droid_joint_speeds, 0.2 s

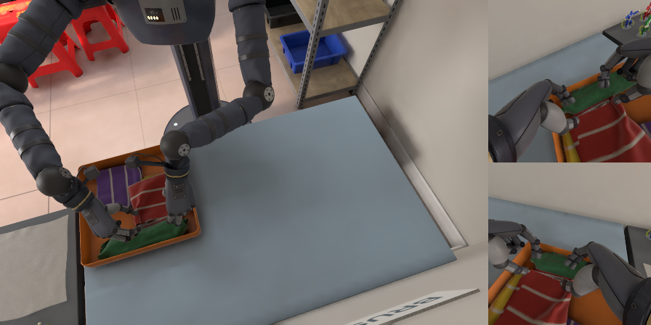R joints 74 33 -89 67 102 -38 20, 659 -95 80, -23 49 -84, 96 27 -10, 29, tips 15 25 124, 24 69 125, 7 69 125, -10 40 66, -22 39 59. L joints 46 9 -47 83 19 -79 68, 631 0 75, -1 -34 -94, -96 -26 11, 30, tips 15 -25 124, 24 -69 125, 6 -69 125, -10 -41 66, -22 -39 60. Torso joints 678. Base. Camera 878 228 847, -45 -2 -89, 2 100 -3

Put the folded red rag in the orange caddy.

[0.04, 0.14, 0.06, 0.22, -0.11, 0.15, 0.04, 0.70, 0.000, 0.000, 0.000, 0.000, 0.000, 0.000, 0.000, 0.000, 0.000, 0.000, 0.000, 0.000, 0.000, 0.000, 0.000, 0.02, 0.07, -0.05, 0.25, -0.22, -0.04, 0.05, 0.69, 0.000, 0.000, 0.000, 0.000, 0.000, 0.000, 0.000, 0.000, 0.000, 0.000, 0.000, 0.000, 0.000, 0.000, 0.000, 0.000, 0.000, 0.000, 0.00]
